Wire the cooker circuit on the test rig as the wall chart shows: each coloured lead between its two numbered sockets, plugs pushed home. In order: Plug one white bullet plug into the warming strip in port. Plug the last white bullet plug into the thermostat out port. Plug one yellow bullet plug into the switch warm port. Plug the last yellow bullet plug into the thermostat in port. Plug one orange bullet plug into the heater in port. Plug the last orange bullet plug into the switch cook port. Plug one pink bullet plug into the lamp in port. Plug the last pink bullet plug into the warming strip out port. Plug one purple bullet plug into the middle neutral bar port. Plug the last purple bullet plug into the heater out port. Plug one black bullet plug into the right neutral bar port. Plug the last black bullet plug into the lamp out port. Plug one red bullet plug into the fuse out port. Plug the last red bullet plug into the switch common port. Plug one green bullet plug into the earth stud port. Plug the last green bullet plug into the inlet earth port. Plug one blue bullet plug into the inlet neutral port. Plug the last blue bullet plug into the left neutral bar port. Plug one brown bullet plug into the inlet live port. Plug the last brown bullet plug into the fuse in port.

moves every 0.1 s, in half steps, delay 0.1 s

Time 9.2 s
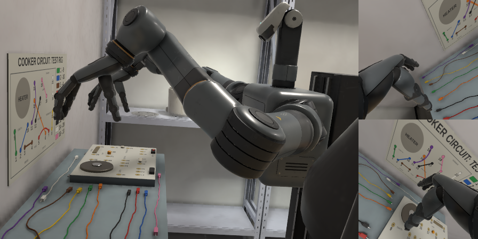C511 R448552559500600500400500492096t517487622i529606624m506607625r482607621e535525626 L457539452500600501600500507096t517513622i529394623m506393625r482393621e532534390

hold
R500494500 L500494500
R500480500e500482500 L500480500e500482500
R500462500e500464500 L500464500e500464500
R502454500e500456500 L502454500e500456500
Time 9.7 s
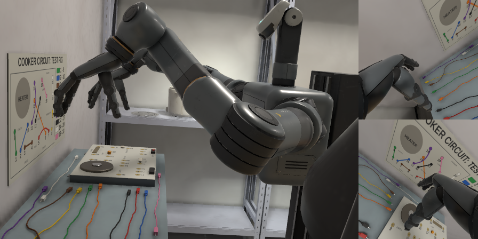C511 R448549559500600500400500492096t517487622i529606624m506607625r482607621e535524626 L456536452500600501600500507096t517513622i529394623m506393625r482393621e531533390

R502456500e500458500 L502456500e500458500
R500466500e500462500 L500464500e500462498
R500484500e502476502 L500482500e502478498
R500498500
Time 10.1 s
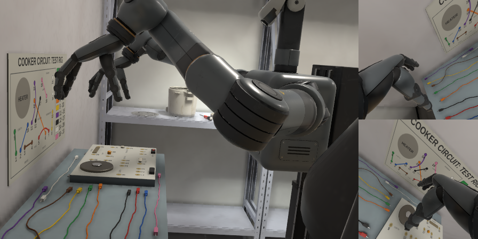C511 R448540559500600500400500492096t517487622i529606623m506607625r482607621e535515626 L457527452500600501600500507096t517513622i529394623m506393625r482393621e531524390

L500502500
hold
hold
hold
R500498500 B496500507
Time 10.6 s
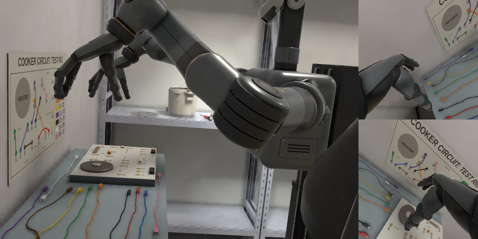C511 R448541559500600500400500492096t517487622i529606623m506607625r482607621e535514626 L457528452500600501600500507096t517513622i529394623m506393625r482393621e532523390

B489500523
R504498498 L504498498 B481499542
R507494493 B474499557
L510496492 B470498563
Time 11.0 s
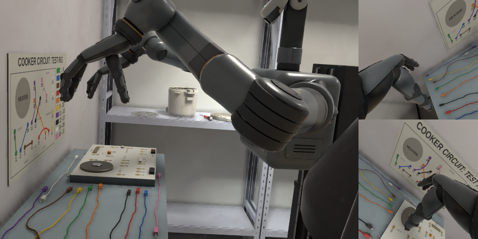C511 R449541552501600499401501486096t517487622i529606623m506607625r482607621e532514623 L463528445500600500599500513096t517513622i529394623m506393625r482393621e543523387

B470498563
B473498556
B478499542
B486500525
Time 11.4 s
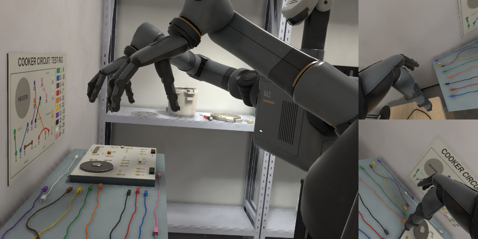C511 R457540525500600500405500468096t517487622i529606623m506607625r482607621e524514612 L492527424499600501595500531096t517513622i529394623m506393625r482393621e579523382

L493502505
R495504503
R493504503
hold
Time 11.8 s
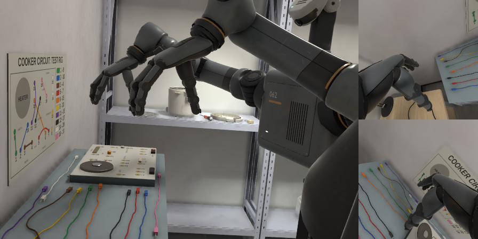C511 R460540521500600500407500464096t517487622i529606623m506607625r482607621e523514609 L498527421499600501594500535096t517513622i529394623m506393625r482393621e588523382

hold
hold
hold
hold
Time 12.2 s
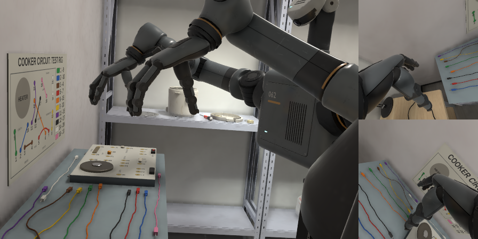C511 R459540521500600500407500464096t517487622i529606623m506607625r482607621e523514609 L498527421500600501594500535096t517513622i529394623m506393625r482393621e588523382

hold
hold
E496498
E478489
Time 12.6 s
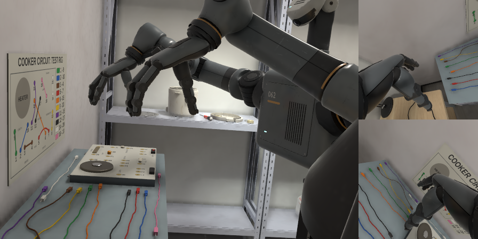C511 R459541521501600500407500464096t517487622i529606623m506607625r482607621e523514609 L498528421500600501594500535096t517513622i529394623m506393625r482393621e588523382

E452476
E432467
E431467
E452477
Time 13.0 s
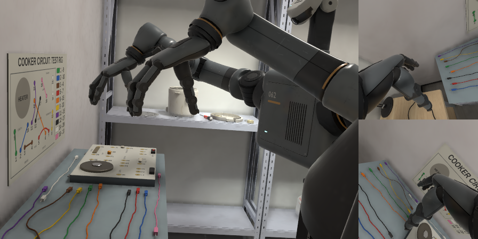C511 R459541521500600500407500464096t517487622i529606623m506607625r482607621e523514609 L498528421500600501594500535096t517513622i529394623m506393625r482393621e588523382

hold
hold
hold
hold
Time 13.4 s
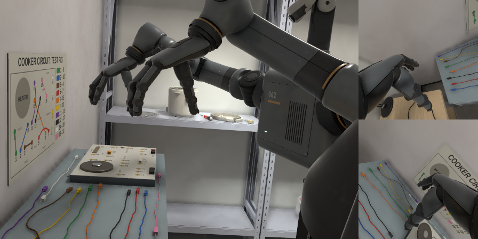C511 R459541521500600500407500464096t517487622i529606623m506607625r482607621e523514609 L498528421500600501594500535096t517513622i529394623m506393625r482393621e588523382

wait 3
Rm500493500r500499500
Rm500467495r502480501
Rm500445474r504449488
Ri500499500m500450458r505439458
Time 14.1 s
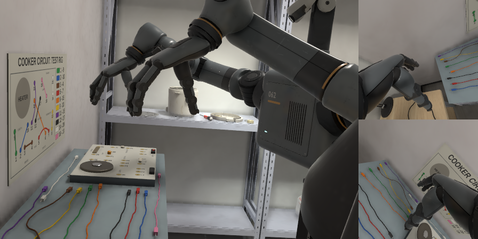C511 R459541521501600500407500464096t517487622i529606623m506594624r483601622e523514609 L498528421500600501594500535096t517513622i529394623m506393625r482393621e588523382

Rm500474462r503460449
Rm500492480r500487463
Rm500498493
Rm500500495r500500495
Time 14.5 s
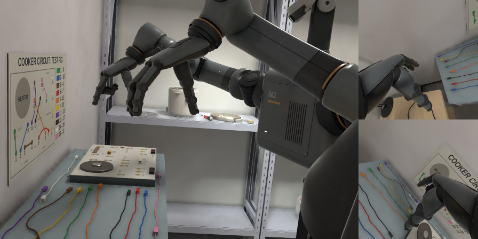C511 R459541521500600500407500464071t517487622i529605624m506544580r487540572e523514609 L498528421500600501594500535096t517513622i529394623m506393625r482393621e588523382

Rm500500496
R492500503500502502500
R474502514501504506500
R447506529501508510500e494524499
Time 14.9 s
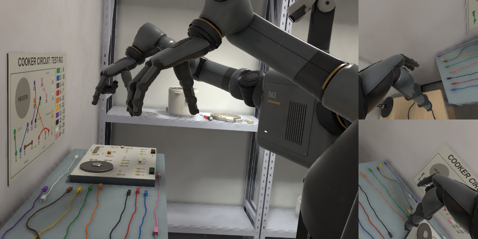C511 R458540521500600500407500465071t517487622i529605624m506544575r487540567e523514609 L498528421500600501594500535096t517513622i529394623m506393625r482393621e588523382

R420512549502512514500e492538499
R399524572504516518500e494550501
R388538600511522521500e496558503
R389554632517528522500e505566503
